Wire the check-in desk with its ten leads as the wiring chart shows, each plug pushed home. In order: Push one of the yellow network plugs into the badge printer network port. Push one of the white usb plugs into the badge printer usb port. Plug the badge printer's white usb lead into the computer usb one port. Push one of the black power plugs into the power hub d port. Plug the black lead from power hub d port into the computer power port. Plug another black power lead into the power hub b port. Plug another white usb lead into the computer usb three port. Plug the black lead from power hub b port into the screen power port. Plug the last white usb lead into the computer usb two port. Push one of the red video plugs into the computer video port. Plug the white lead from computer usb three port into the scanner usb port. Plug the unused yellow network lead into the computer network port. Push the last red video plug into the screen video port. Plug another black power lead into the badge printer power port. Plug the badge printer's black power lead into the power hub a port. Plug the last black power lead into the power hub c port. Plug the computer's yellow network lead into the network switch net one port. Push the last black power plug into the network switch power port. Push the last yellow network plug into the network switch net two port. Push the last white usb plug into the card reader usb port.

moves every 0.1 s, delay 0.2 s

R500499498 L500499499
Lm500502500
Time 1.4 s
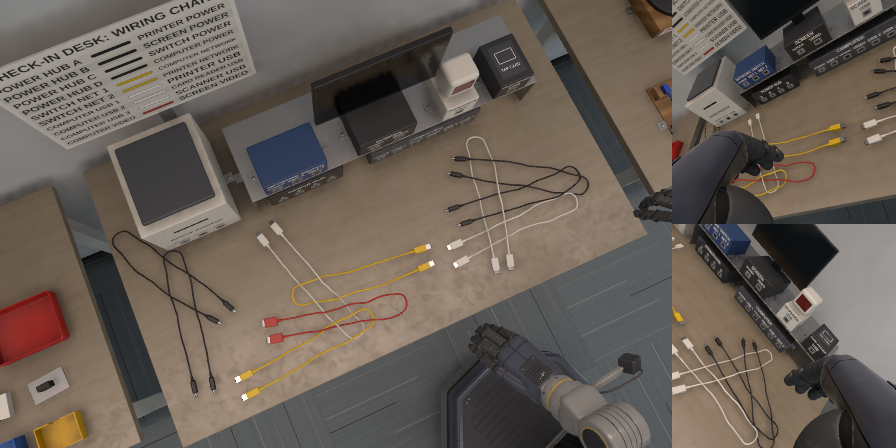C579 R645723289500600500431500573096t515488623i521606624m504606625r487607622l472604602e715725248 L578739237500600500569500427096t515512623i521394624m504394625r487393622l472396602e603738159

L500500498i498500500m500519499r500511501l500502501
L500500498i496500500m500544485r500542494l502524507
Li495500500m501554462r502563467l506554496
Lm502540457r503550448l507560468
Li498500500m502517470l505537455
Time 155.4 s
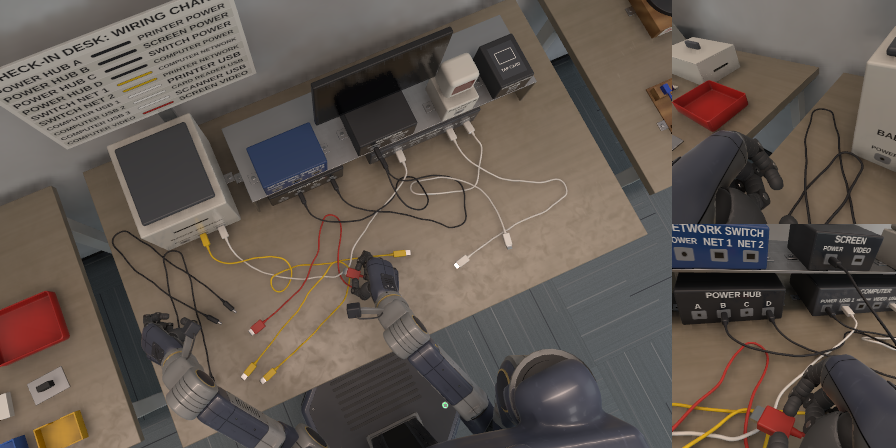C579 R516796280455588512526500597007t520532607i518563608m506545563r490543556l478542551e583777193 L416781253510588546598500479013t517473607i517433608m507457574r490460566l478461559e484785184

R535497522501522499500
R535497522501522500500
R535497522500522500500
R535497522500520499500
R535497522500519499500
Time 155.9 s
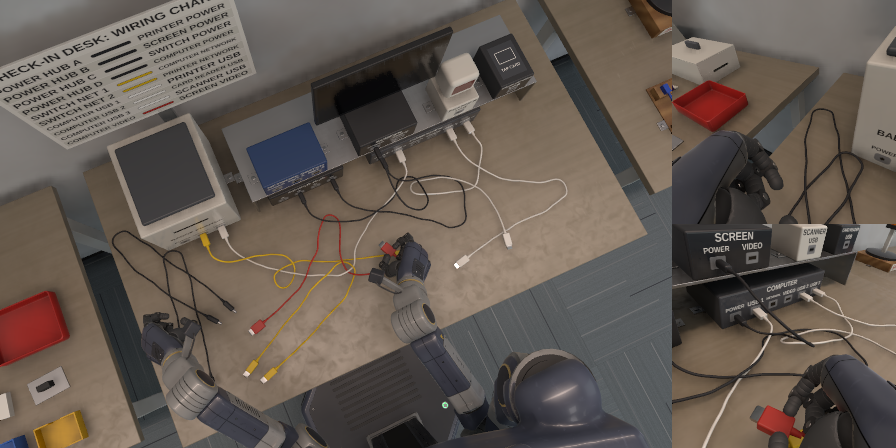C579 R535794293464588530564500577007t520532607i518563608m506545563r490543556l478542551e578779198 L416781253510588546598500479013t517473607i517433608m507457574r490460566l478461559e484785184

R536497522500518500500
R536496522500517500500
R536496522500515500500
R536497523500513500500
R532497520500510499500
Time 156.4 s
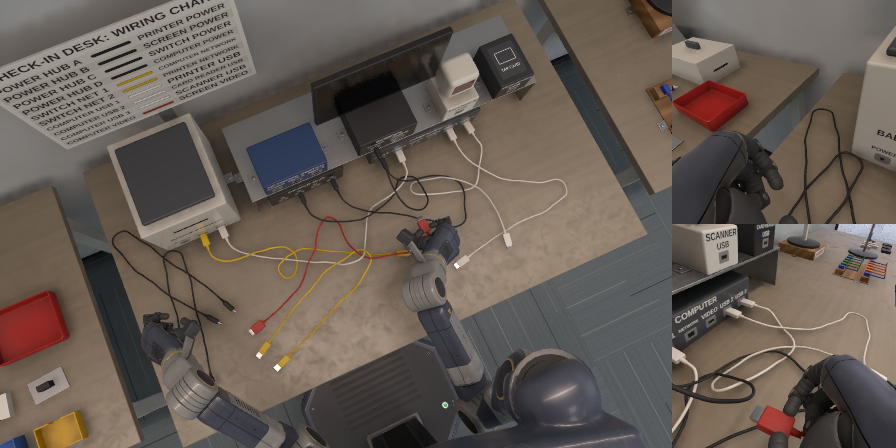C579 R555793306477588541587500550007t520532607i518563608m506545563r490543556l478542551e578783212 L416781253510588546598500479013t517473607i517433608m507457574r490460566l478461559e484785184

R524497514500505499500
R514498508
R506499503
hold
hold
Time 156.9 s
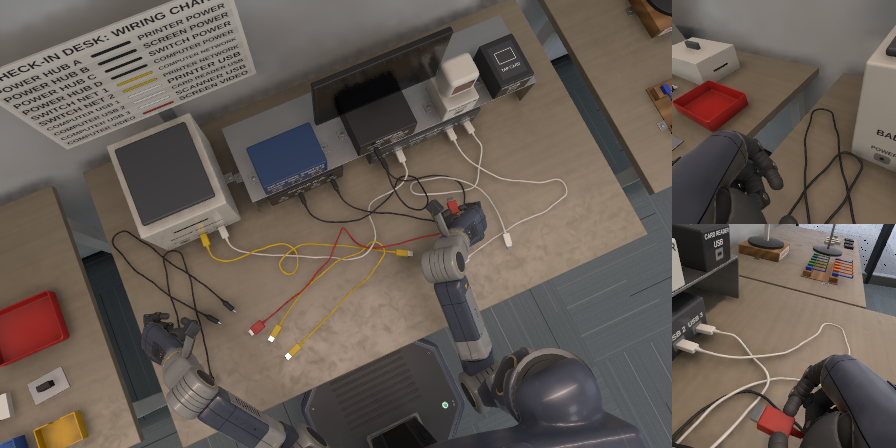C579 R568791315483589543592499539007t520532607i518563608m506545563r490543556l478542551e580784218 L416781253510588546598500479013t517473607i517433608m507457574r490460566l478461559e484785184

hold
hold
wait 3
R501502506
R501504514
R501508529500500501500
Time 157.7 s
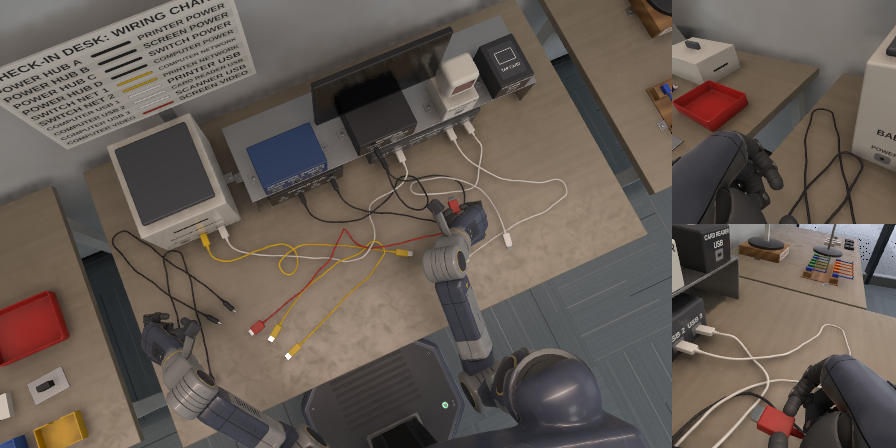C579 R568792316483589543592499539007t520532607i518563608m506545563r490543556l478542551e581784219 L416781253510588546598500479013t517473607i517433608m507457574r490460566l478461559e484785184

R501512542
R501514548e521494549
R499514548501500501500
R495516546
R490517542
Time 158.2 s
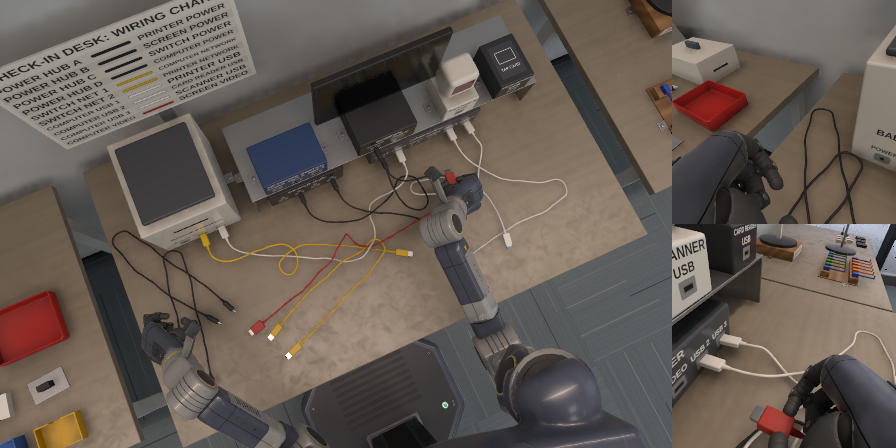C579 R568799338482588543592500539007t520532607i518563608m506545563r490543556l478542551e590782242 L416781253510588546598500479013t517473607i517433608m507457574r490460566l478461559e484785184

R491514529
R493508516
R496503506
R499500501
hold
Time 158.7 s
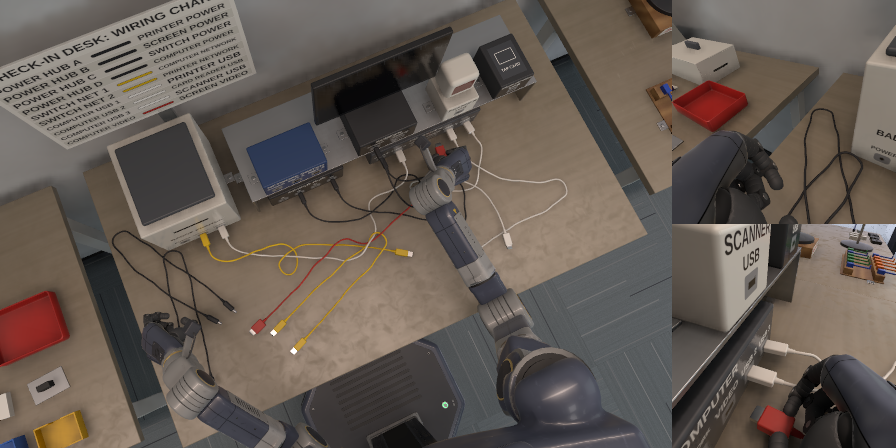C579 R564805352482588543592500539007t520532607i518563608m506545563r490543556l478542551e590778255 L416781253510588546598500479013t517473607i517433608m507457574r490460566l478461559e484785184

hold
hold
hold
R498499502500497499500
R496498506500494498500
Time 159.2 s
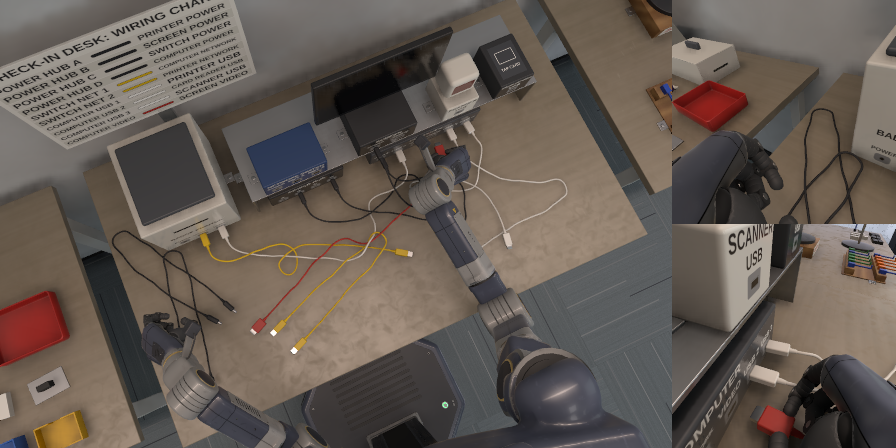C579 R564805352481588543592500539007t520532607i518563608m506545563r490543556l478542551e590778254 L416781253510588546598500479013t517473607i517433608m507457574r490460566l478461559e484785184

R496498507501494499500
R496498507501495499500
hold
hold
hold
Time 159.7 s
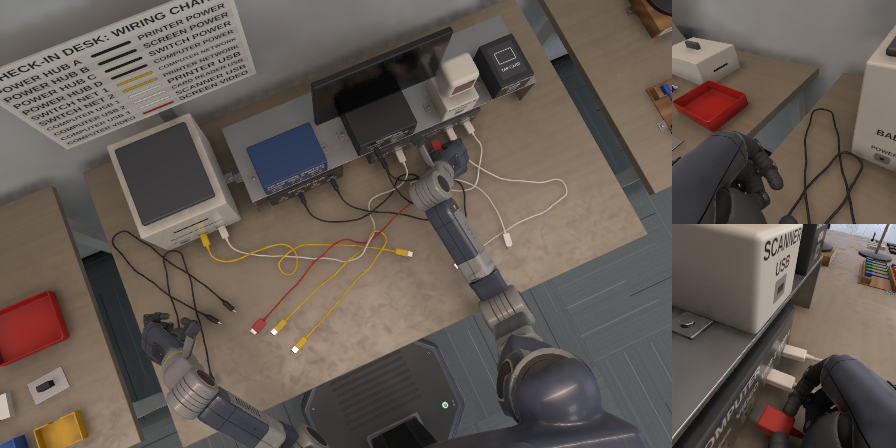C579 R562805356480588542588498547007t520532607i518563608m506545563r490543556l478542551e590777256 L416781253510588546598500479013t517473607i517433608m507457574r490460566l478461559e484785184

hold
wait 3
R501499500
R500499502
R499499504
R498499504
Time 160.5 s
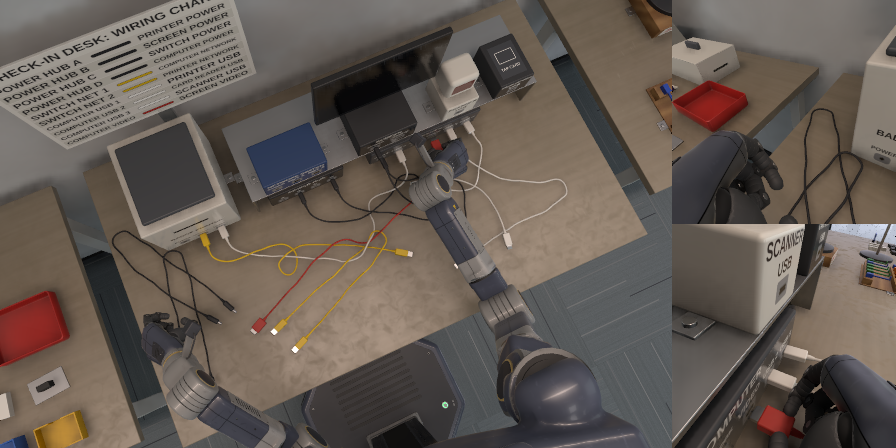C579 R562805356480588542588498547007t520532607i518563608m506545563r490543556l478542551e590777257 L416781253510588546598500479013t517473607i517433608m507457574r490460566l478461559e484785184

R497499504
R498499503
hold
hold
hold
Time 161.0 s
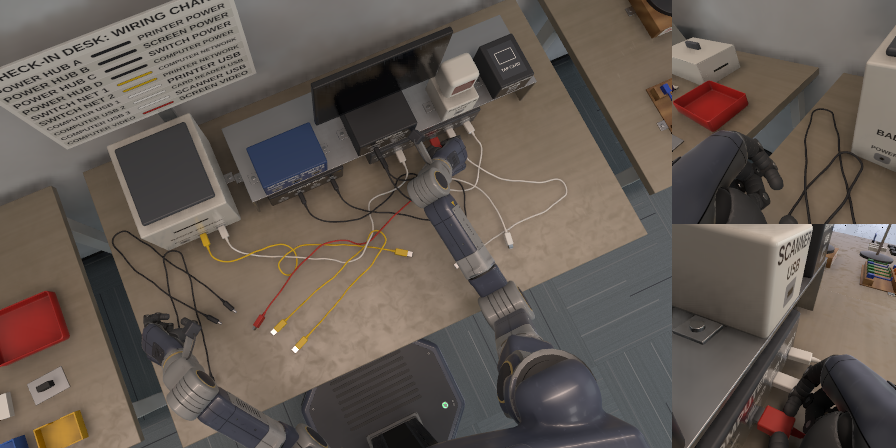C579 R562805357480588542589498546007t520532607i518563608m506545563r490543556l478542551e590776258 L417781253510588546598500479013t517473607i517433608m507457574r490460566l478461559e484785184

hold
R498499503
R498499504
R497498505e502496506
R496498506e502495507
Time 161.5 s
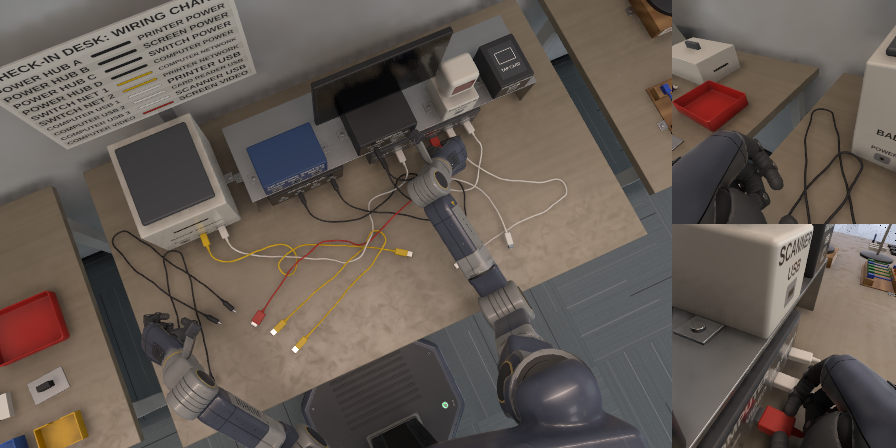C579 R562805358480588542589497546006t519533607i518563608m506545563r490543556l478542551e590776259 L417781253510588546598500479013t517473607i517433608m507457574r490460566l478461559e484785184

hold
hold
hold
hold
hold
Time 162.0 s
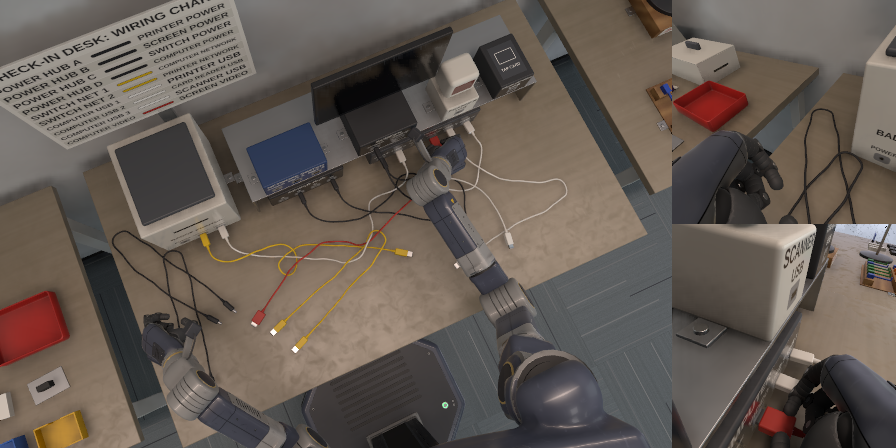C579 R561805358481589542589498546006t518533607i518563608m506545563r490543556l478542551e590775260 L417780253510588546598500479013t517473607i517433608m507457574r490460566l478461559e484785184

hold
R496499505
R495499506
R495498507501498501500
hold
hold
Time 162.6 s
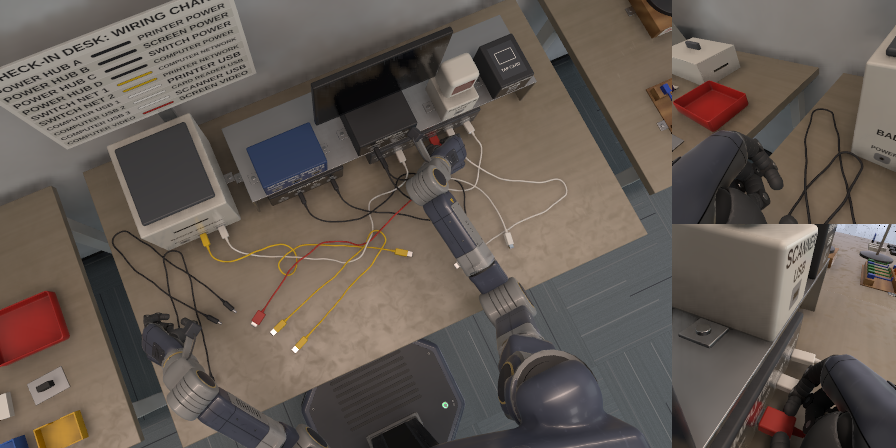C579 R561805359480588542589498546006t518533607i518563608m506545563r490543556l478542551e590775260 L417780253510588546598500479013t517473607i517433608m507457574r490460566l478461559e484785184

hold
hold
hold
hold
hold
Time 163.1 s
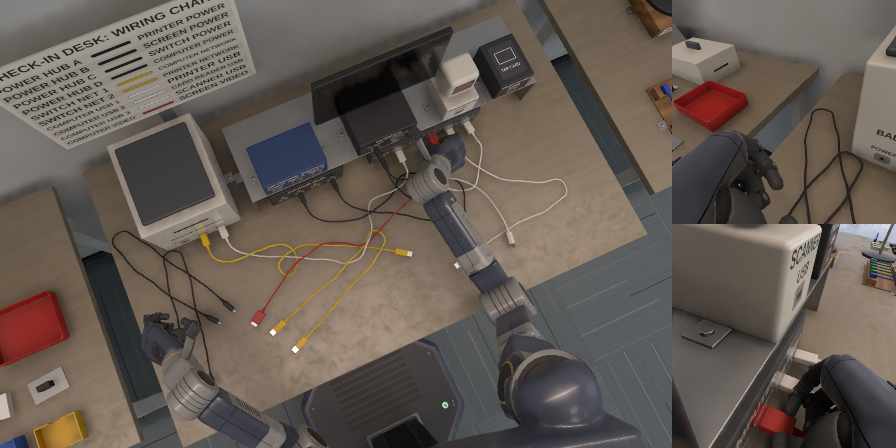C579 R561805359480588542588498547006t518533607i518563608m506545563r490543556l478542551e590775260 L417780253510588546598500479013t517473607i517433608m507457574r490460566l478461559e484785184

hold
R496498504
hold
R496498505
hold
R499499501
R501499498t502521487i505477486
R502499498t500508496i501491496
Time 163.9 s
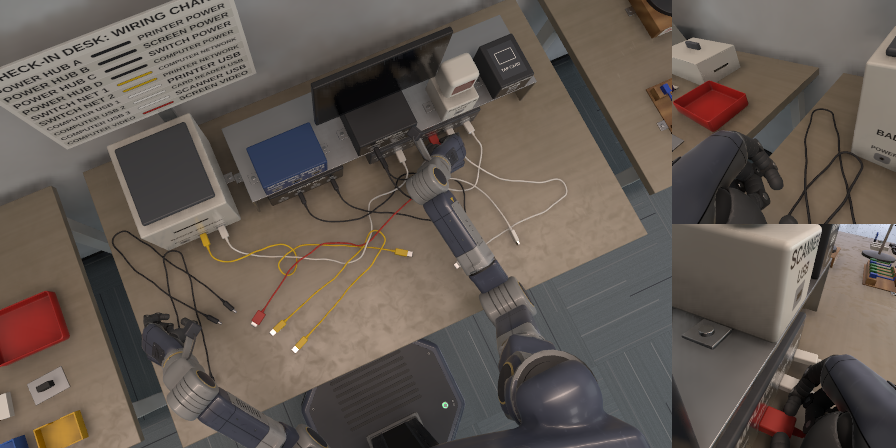C579 R561805359479588543588498547007t519532607i518564608m506545563r490543556l478542551e590775260 L417781253510588546598500479013t517473607i517433608m507457574r490460566l478461559e484785184

R501499498t500499500i500501500
Rt500498500i500502500
Rt499497500i499504500
Rt499497500
Ri500503500
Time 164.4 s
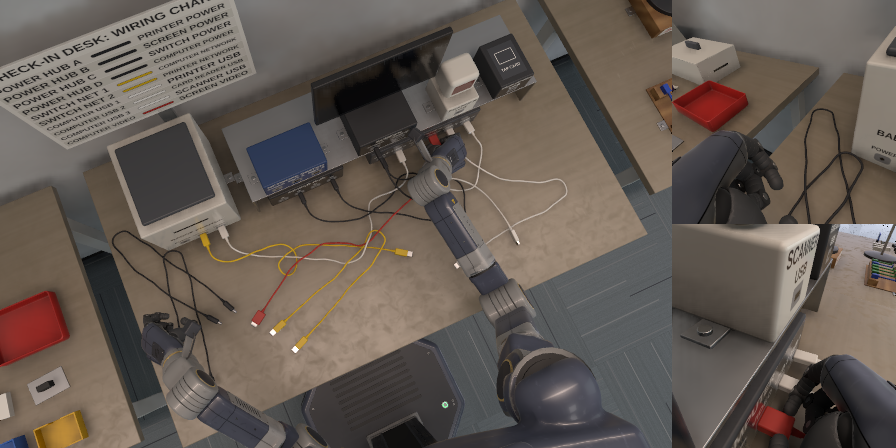C579 R561805359479588543588498548010t519530607i517565608m506545563r490543556l478542551e591775259 L416781253510588546598500479013t517473607i517433608m507457574r490460566l478461559e484785184

Ri499503500
R502498498i499504500
R505491492
R508483484
R514479469500495500500t500499500i500498500m500499505r500498504l500499502
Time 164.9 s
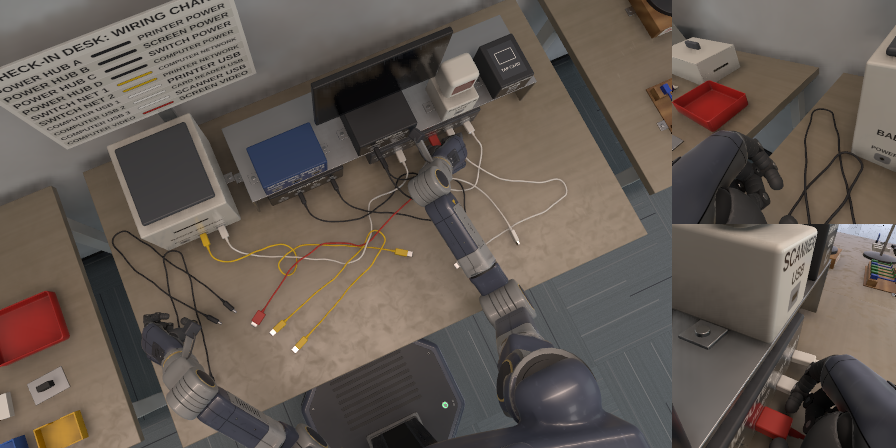C579 R562803357479588542588498548014t518528607i517569608m506545563r490543556l478542551e591776258 L416781253510588546598500479013t517473607i517433608m507457574r490460566l478461559e484785184

R519478457499489500500m500498507r500499503l500498505
R520477454499483501500t499499499m500499508r500498507l500499504
R520475456499478501500m500500506r500500504
R519473457499476501500m500501504r500500504l501500502
R517473460500476501500r500500502
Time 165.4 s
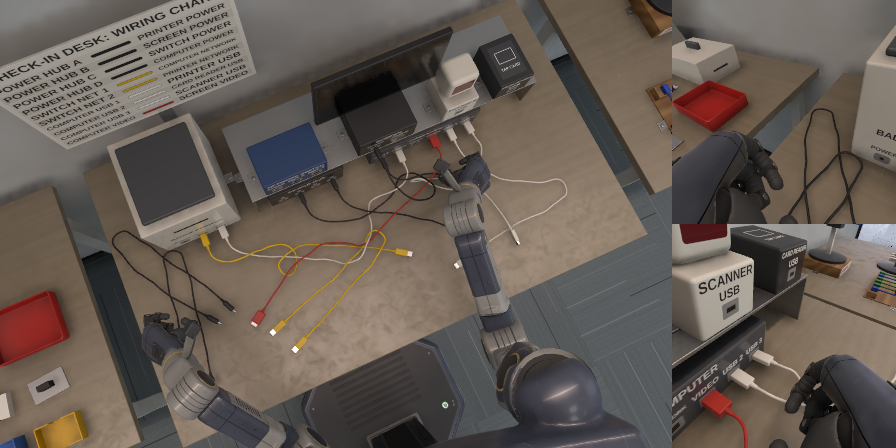C579 R571791336469588535574500567014t517527606i517568608m506543572r490541562l478540556e589783233 L417781253510588546598500479013t517473607i517433608m507457574r490460566l478461559e484785184

R513478469500483500500r500500502l500500502
R509485478500490500500m500500501r500500502l500500502
R505493489
Rr500499501
R500500499l501499501
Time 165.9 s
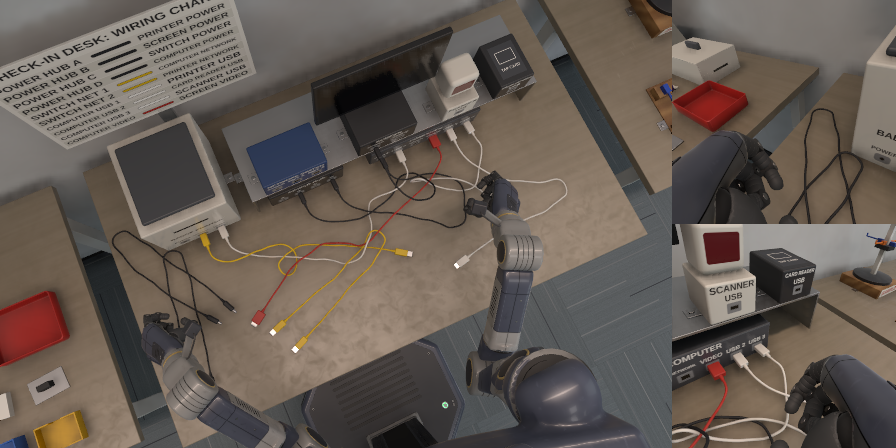C579 R577781321460588526553500585014t517526606i517568608m506543574r490541565l478540559e582785223 L416781253510588546598500479013t517473607i517433608m507457574r490460566l478461559e484785184

hold
R501500499500499500500t500499500
R507504497500495500500
R512509495500489500500
R513512494499479500500
R513511495499470500500
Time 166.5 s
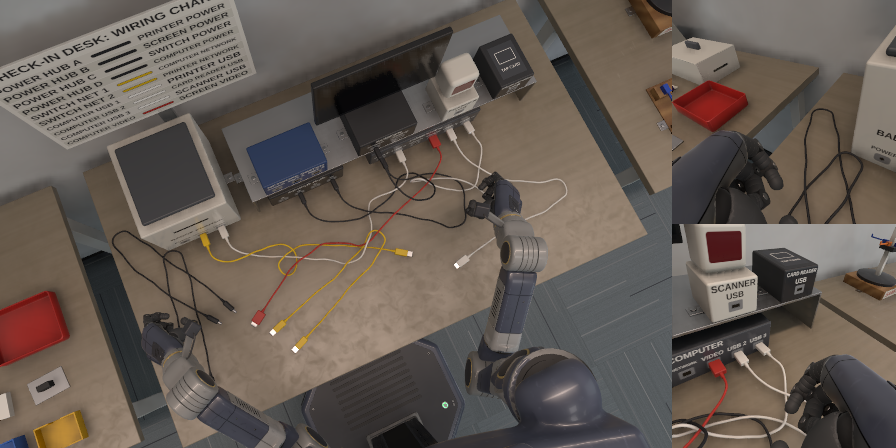C579 R579782320459588523548500588015t517526606i517568608m506543574r490540566l479539560e581785223 L416781253510588546598500479013t517473607i517433608m507457574r490460566l478461559e484785184

R512510496500465500500e530498516
R511508496501464500500
R510507496500465501500
R508506496500465501500
R508506496500465500500
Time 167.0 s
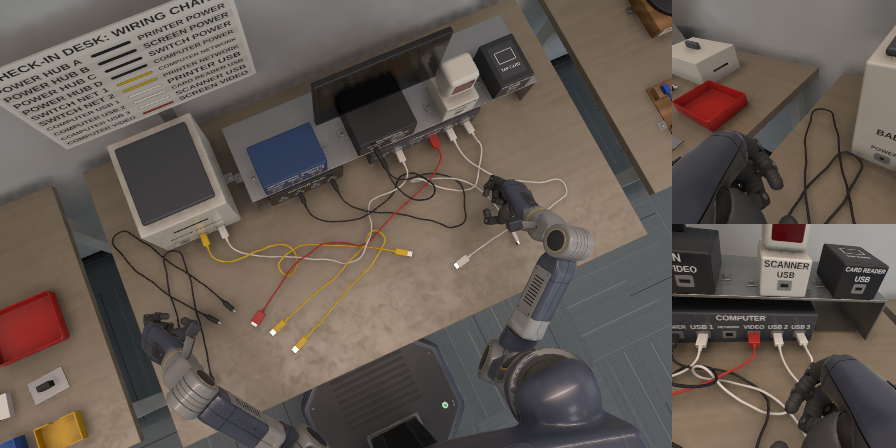C579 R585788317453588495491501600015t517526606i517568608m506543574r490540566l479539560e596782232 L417781253510588546598500479013t517473607i517433608m507457574r490460566l478461559e484785184

R508506497500465500500
R508507497501465500500
R507507496501465500500e527479527
R507507496500465500500e525477528
R507507496500465500500e525472528
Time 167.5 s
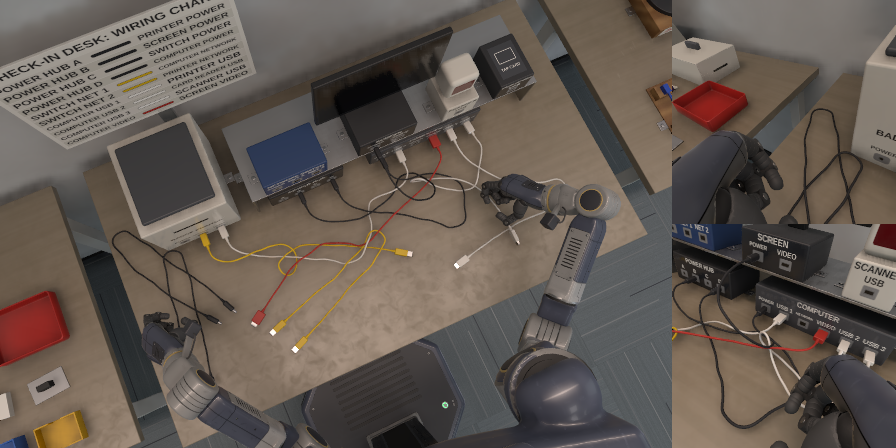C579 R590792314467588467430500571015t517526606i517568608m506543574r490540566l479539560e614773246 L417781253510588546598500479013t517473607i517433608m507457574r490460566l478461559e484785184

R507507495500465500500e526468527
R509508494500466500500e523465528
R510509494500466500500e516465529
R511509494501467501500e510468528
R511509494501476501500e506477518
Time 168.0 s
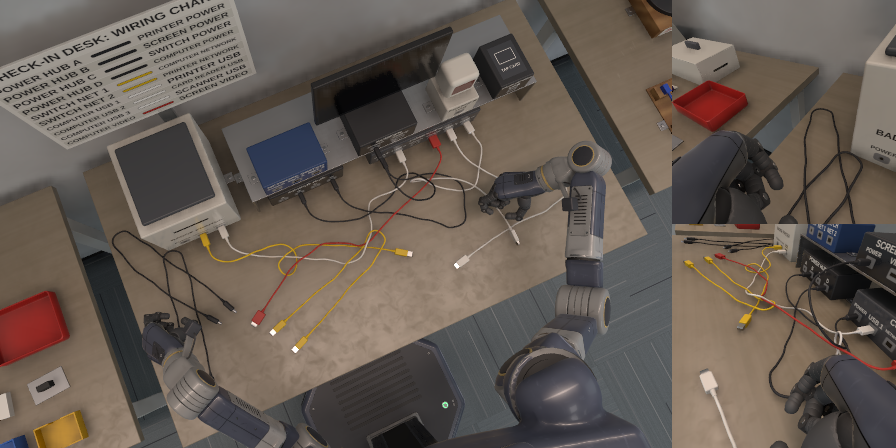C579 R596797311495588452401501512015t517526606i517568608m506543574r490540566l479539560e626755262 L417780253510588546598500479013t517473607i517433608m507457574r490460566l478461559e484784184

R510508494500487500500e504486509
R506505496e502493503
hold
R500499499501500500500
R499499499
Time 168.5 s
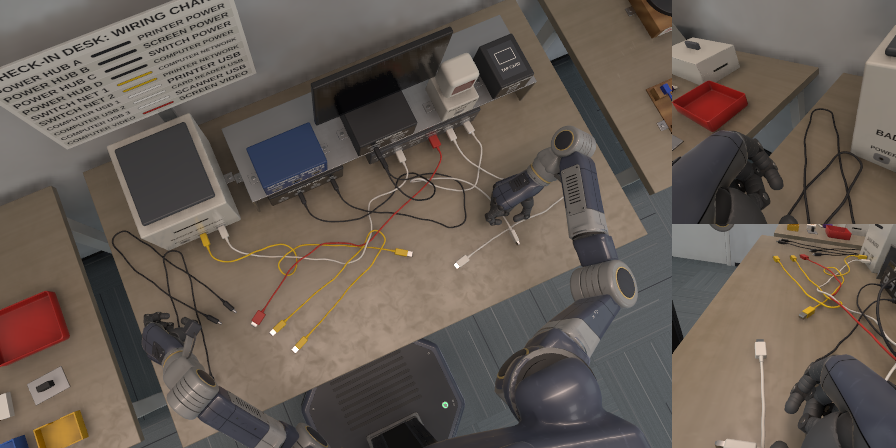C579 R601801309509588453402500481015t517526606i517568608m506543574r490540566l479539560e628748267 L417780253510588546598500479013t517473607i517433608m507457574r490460566l478461559e484785184

hold
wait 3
R499499498
hold
hold
hold
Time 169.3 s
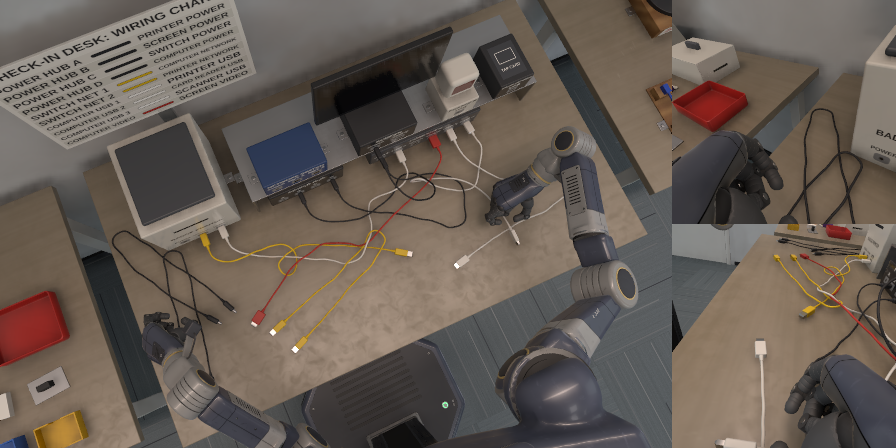C579 R601801309509588454402500481015t517526606i517568608m506543574r490540566l479539560e628748267 L417781253510588546598500479013t517473607i517433608m507457574r490460566l478461559e484785184

R504501494499496499500t500501500i500499499e502495502
R508503489498492499500t500506498i501493497m500500499r500500499l500500499e504491503
R510504487498489500500t500503500i500497499m499500500r500500501l500501500e505489504
R510507487497488499500t501505499i501495499m500500499r500500499l500500499e502491506
R507512491498490499500t502512496i502490495m500500497r500500497l500500498e497497506
